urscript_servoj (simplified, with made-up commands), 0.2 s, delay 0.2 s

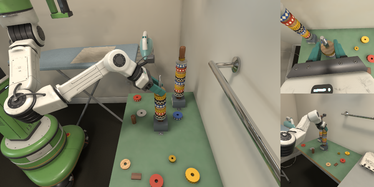R joints 74 67 -89 118 44 -62 -145, 920 -142 244, 71 13 -69, 18 -98 0, 43. Torso joints 386. Base. Camera 904 -669 640, -11 78 -62, 99 7 -9
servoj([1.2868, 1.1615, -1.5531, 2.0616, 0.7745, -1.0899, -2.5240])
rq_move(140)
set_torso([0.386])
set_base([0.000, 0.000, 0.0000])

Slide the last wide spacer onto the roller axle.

servoj([1.2876, 1.1586, -1.5563, 2.0602, 0.7703, -1.0883, -2.5242])
rq_move(99)
set_base([0.000, 0.000, 0.0003])
